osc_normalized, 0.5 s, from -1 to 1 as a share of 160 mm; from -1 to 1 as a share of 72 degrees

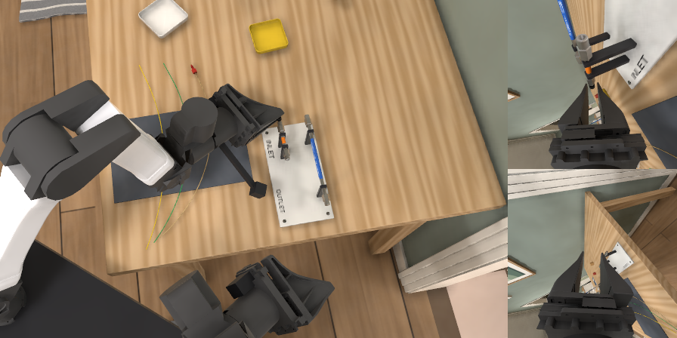R 310 -122 171, 86 -26 -43, -32 38 -87, 30. L 570 89 63, 92 -27 -30, -23 28 -93, 17. Camera 201 -80 912, 29 17 -94, 49 -87 -1

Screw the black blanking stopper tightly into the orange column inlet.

[0.000, 0.000, 0.000, 0.000, 0.000, 0.000, 0.20, -0.005, -0.008, -0.003, 0.385, 0.323, -0.005, 0.55]
